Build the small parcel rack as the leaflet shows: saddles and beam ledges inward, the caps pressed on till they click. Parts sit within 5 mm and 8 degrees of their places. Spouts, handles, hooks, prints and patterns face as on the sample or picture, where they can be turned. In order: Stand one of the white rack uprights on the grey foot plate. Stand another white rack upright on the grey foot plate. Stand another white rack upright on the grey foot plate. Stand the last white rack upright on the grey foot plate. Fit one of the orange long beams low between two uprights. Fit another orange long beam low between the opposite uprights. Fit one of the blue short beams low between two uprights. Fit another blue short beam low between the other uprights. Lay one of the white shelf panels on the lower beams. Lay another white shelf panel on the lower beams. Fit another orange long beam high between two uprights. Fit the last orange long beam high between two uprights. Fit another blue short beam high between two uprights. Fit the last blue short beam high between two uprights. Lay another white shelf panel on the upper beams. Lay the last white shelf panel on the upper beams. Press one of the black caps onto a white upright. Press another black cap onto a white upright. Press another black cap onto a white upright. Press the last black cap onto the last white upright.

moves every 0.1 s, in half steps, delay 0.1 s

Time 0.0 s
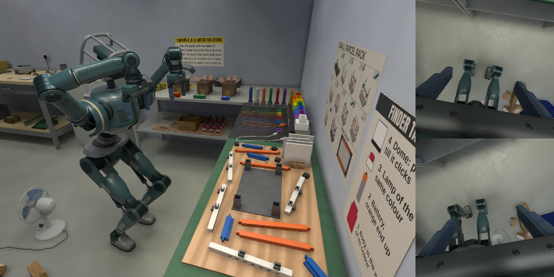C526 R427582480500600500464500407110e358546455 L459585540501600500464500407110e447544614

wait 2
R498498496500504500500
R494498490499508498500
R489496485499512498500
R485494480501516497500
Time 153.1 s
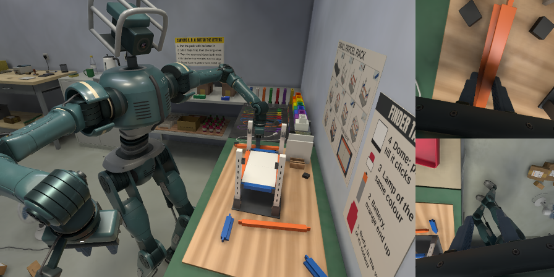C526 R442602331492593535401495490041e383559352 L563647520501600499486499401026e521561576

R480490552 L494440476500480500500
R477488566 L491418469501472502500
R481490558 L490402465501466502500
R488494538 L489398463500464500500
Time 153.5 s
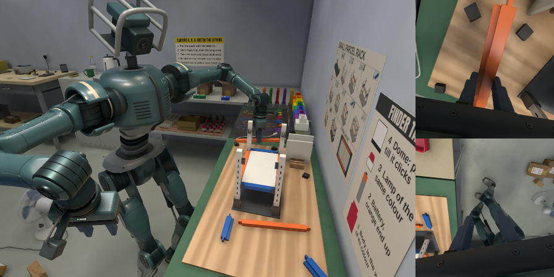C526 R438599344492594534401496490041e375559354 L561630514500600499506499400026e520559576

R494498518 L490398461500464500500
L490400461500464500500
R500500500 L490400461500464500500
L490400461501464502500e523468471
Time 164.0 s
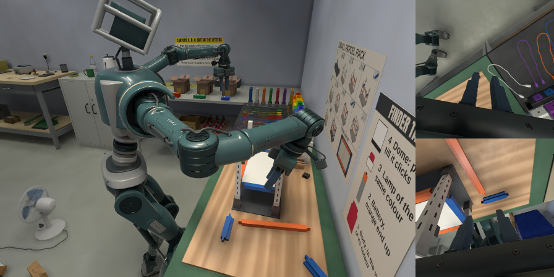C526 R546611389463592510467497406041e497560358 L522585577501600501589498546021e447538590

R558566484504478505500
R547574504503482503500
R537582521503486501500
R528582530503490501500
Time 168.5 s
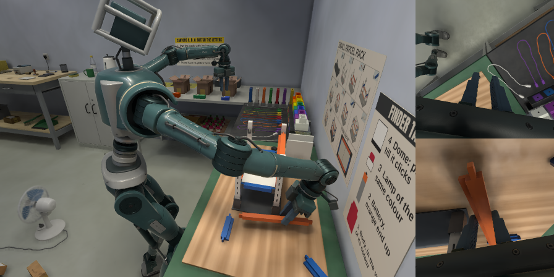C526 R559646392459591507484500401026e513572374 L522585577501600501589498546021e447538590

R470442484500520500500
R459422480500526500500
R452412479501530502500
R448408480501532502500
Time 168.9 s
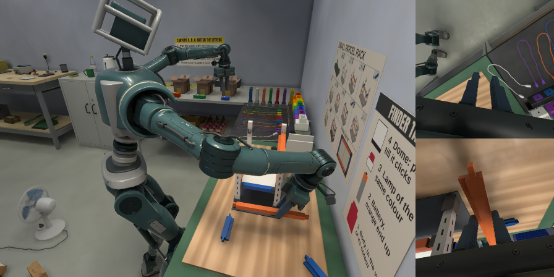C526 R551631388461591514466500406026e502565362 L522585577501600501589498546021e447538590

R444412491501532502500
R439420510501530502500
R430426529501530502500
R425434544501530502500
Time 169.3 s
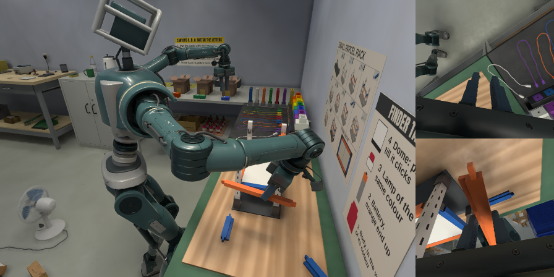C526 R539615389465591522447500415026e491560354 L522585577501600501589499546021e447538590

R424438551501530502500
R423438554501532502500
R423438554501532502500e440494481
R425440553501530502500e444500484
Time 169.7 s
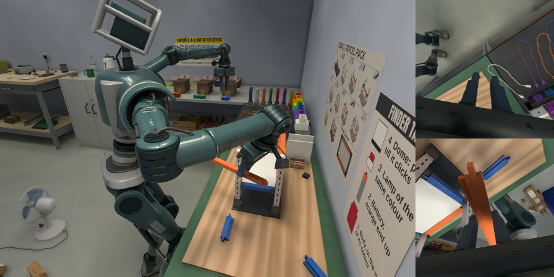C526 R521600402471591530426500432026e473555347 L522585577501600501589498546021e447538590

R425438553503530501500e448500489
R425438553503530501500e454498493
R426440552501530502500e463504494
R426440552500532500500
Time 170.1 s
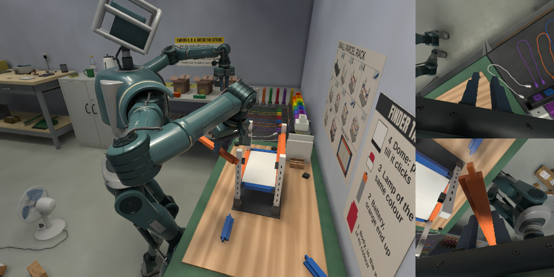C526 R506588412478591536414500448026e464555346 L522585577501600501589498546021e447538590

R435444551503532501500
R446452553503532501500
R484476554503532501500
R523506555503534501500
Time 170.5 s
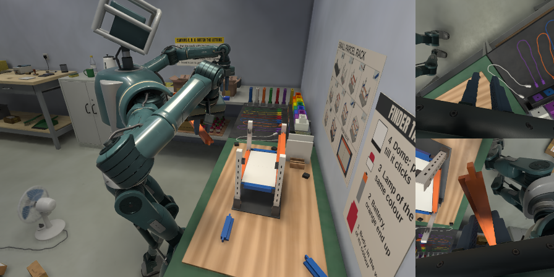C526 R493577424488591540404500471026e460556345 L522585577501600501589498546021e447538590

R558528556503536501500
R578542558502538499500
R589550558504538498500
R588550556504538498500
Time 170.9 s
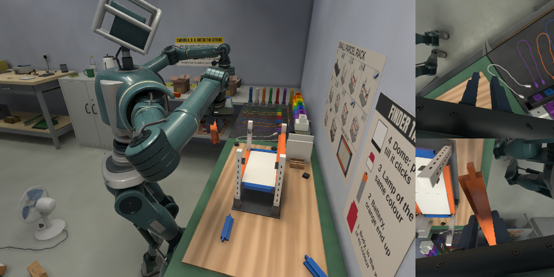C526 R507584436499591542400499498026e473554347 L522585577501600501589498546021e447538590

R582546551502536499500
R574542543501530497500
R557534528501520497500
R538526512502510499500
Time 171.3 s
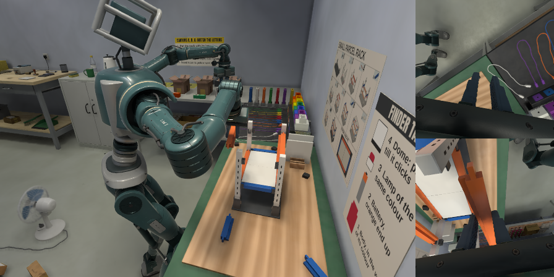C526 R523594445509590542403500523026e490557354 L522585577501600501589498546021e447538590

R521516504502504499500
R511508500
R504504500
hold
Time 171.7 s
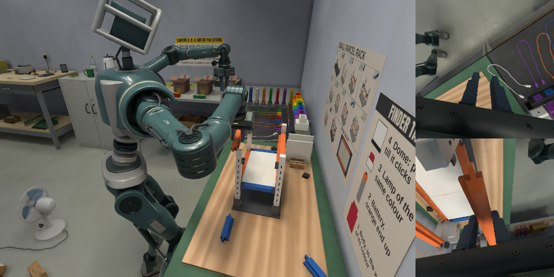C526 R527598446511590542403500526026e492559355 L522585577501600501589498546021e447538590

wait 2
R501500497
R502500495497502499500
R508502492
R512502493
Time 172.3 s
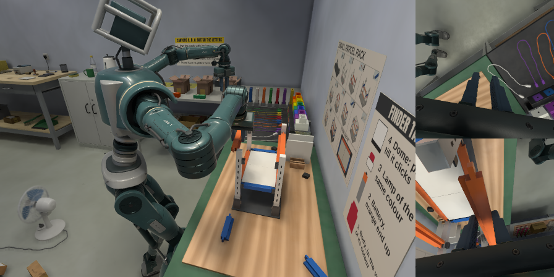C526 R528598445512591541403501526026e492559355 L522585577501600501589498546021e447538590

R515504494
R515502494
R513500495
R510500494
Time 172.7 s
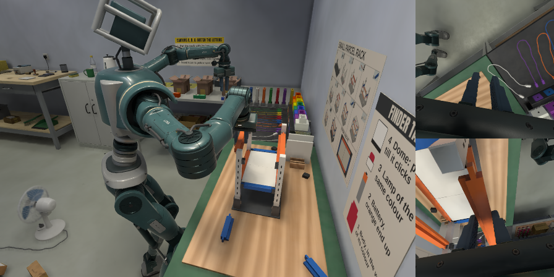C526 R531599444512591541404501526026e492559355 L522585577501600501589498546021e447538590

R510500494498502501500
R511502495498506501500
R510504498500506500500
R506508500502504499500
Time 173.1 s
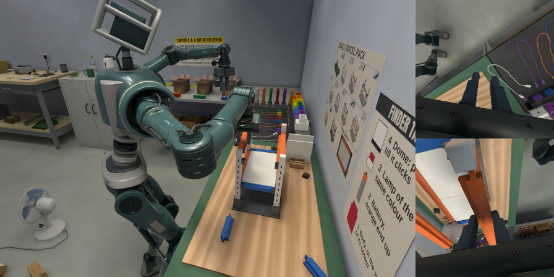C526 R533599442512591539404500529026e493559355 L522585577501600501589498546021e447538590

R502510499
R500512500
R500512500
R500512500
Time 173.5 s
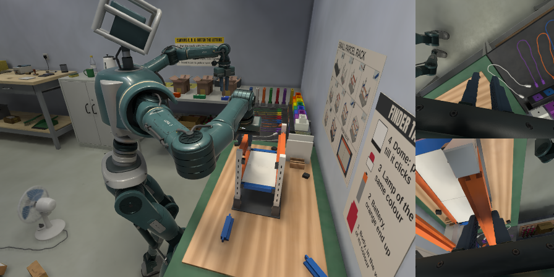C526 R534602442513591540405501530026e492559355 L522585577501600501589498546021e447538590

R500510500
R500508500
hold
hold
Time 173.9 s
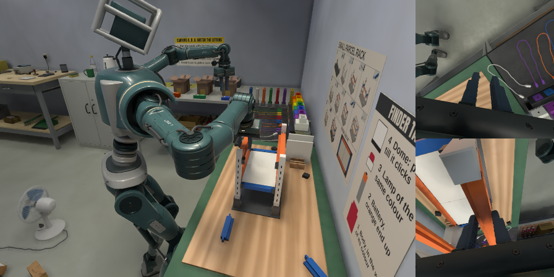C526 R534604442513591540405501530026e492559355 L522585577501600501589498546021e447538590

hold
R500500500500500500515
hold
hold
hold
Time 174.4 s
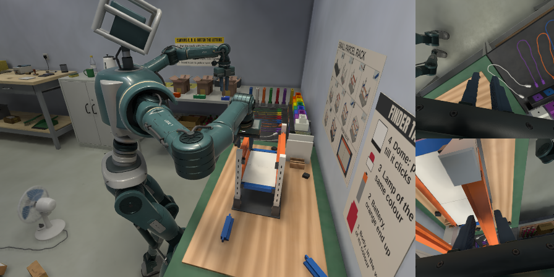C526 R534604442513591540405501530039e492559355 L522585577501600501589498546021e447538590

hold
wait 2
R500494500
R499484498
R498470494500502500500
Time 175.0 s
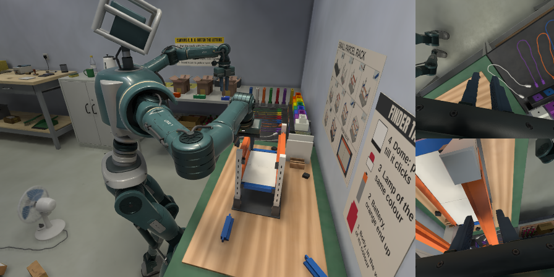C526 R534603442513591540405501530041e492559355 L522585577501600501589498546021e447538590

R495456487
R488450470
R480450448498498501500
R474460426496498502500e429482469
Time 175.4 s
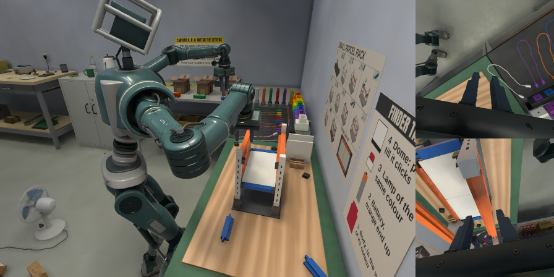C526 R532593437513591540405501531041e489557353 L522585577501600501589498546021e447538590

R469474415496500502500
R469496409494500502500
R471514404491498504500
R471526404489498505500
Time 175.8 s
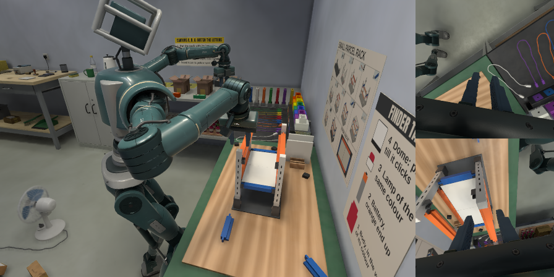C526 R524590416512593536405501530041e464552346 L522585577501600501589498546021e447538590

R472530406489498505500e418492495
R475536415490498502500
R479546429490500502500
R484566457491500504500
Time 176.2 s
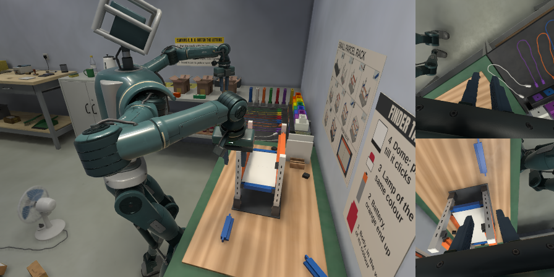C526 R519597399510595530404501529041e451550345 L522585577501600501589498546021e447538590

R490584482493498503500
R494596502494498502500e514500498
R496600510494500500500e530504498
R496602512494500500500e543502499
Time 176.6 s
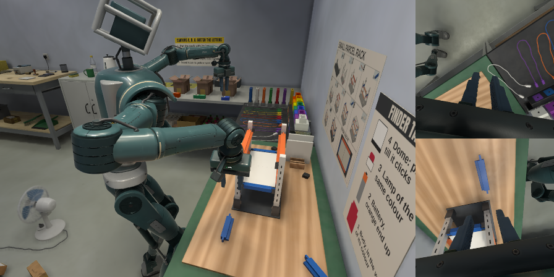C526 R516616395507597525404500528041e448549346 L522585577501600501589498546021e447538590

R496602512494498502500e551504498
R496596512494500502500e556510500
R496586510496500500500e554514504
R497566508
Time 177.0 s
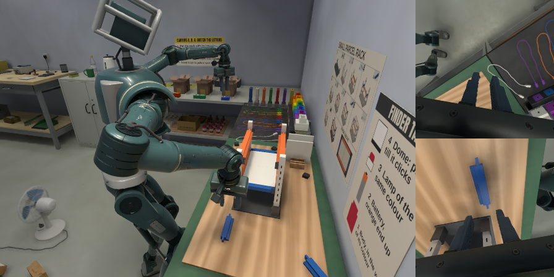C526 R516638398506598520404500527041e459550346 L522585577501600501589498546021e447538590

R499544503498500501500
R500526500
R500512500
hold
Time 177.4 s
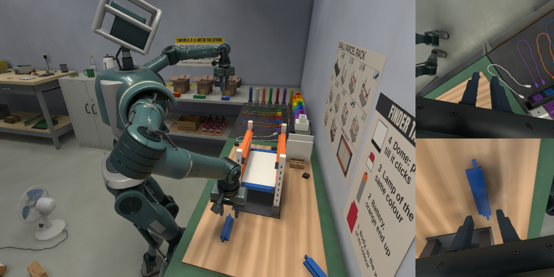C526 R515647398505598519404500527041e467552346 L522585577501600501589498546021e447538590

hold
hold
R501506497
R500512496499502498500
R500522494
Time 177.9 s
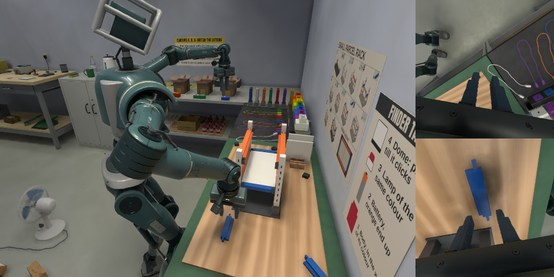C526 R515648398505598519404500527041e467552346 L522585577501600501589498546021e447538590

R499530492500502500500
R500530494
R499524498502502499500
R500516500
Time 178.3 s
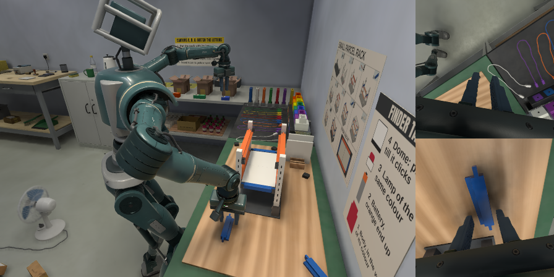C526 R515654397506598519404501529041e470553347 L522585577501600501589498546021e447538590

R500508500
hold
hold
R501500502500500500460
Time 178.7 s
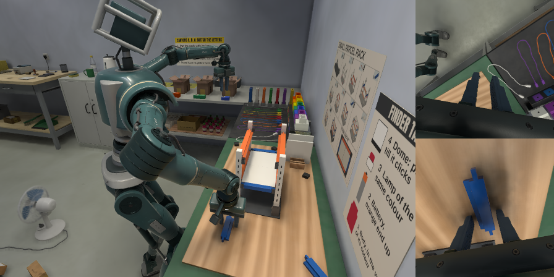C526 R515655397507598519404501529041e471553347 L522585577501600501589498546021e447538590

hold
R500500500
hold
hold
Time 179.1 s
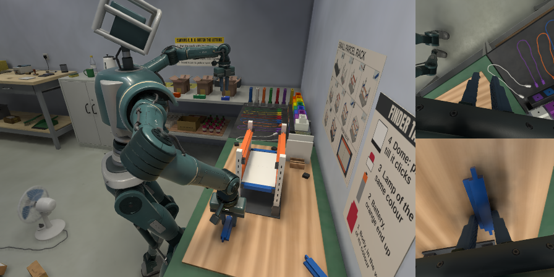C526 R515656397507598519404501529026e471553347 L522585577501600501589498546021e447538590

R500498500
R500494500
R500488500
R500480500
R500474500
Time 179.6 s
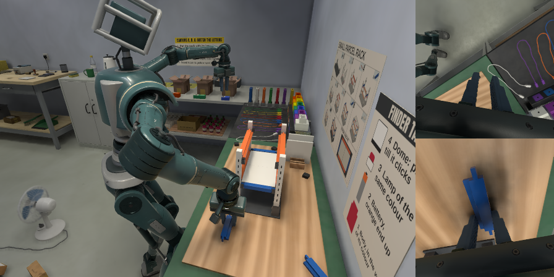C526 R515654397507598519404501529026e469553347 L522585577501600501589498546021e447538590

R500472500
R500478500
R500486500
R500494500
